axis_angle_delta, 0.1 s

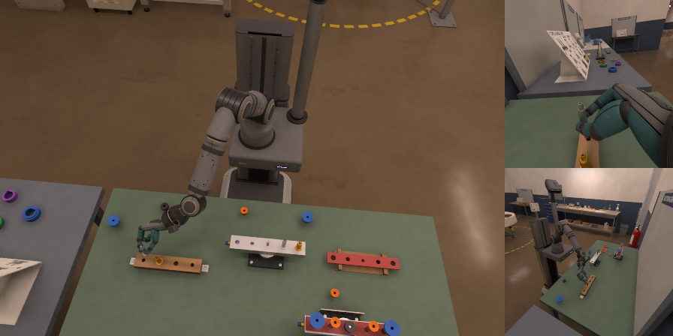R 593 -296 117, 75 -22 -63, -29 -96 0, 2, tips 12 27 104, 13 47 106, 5 37 56. Base. Camera 900 58 1109, -54 -5 -84, -11 99 1

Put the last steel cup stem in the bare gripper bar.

position: -1.3 6.1 3.2; rotation: 0.00 0.00 1.00 4.5; gripper: 0.0; thumb: 0.1 0.6 -0.2; index: 0.1 -0.6 -0.2; middle: 0.0 0.0 0.0
base: 0.0 0.0 0.0
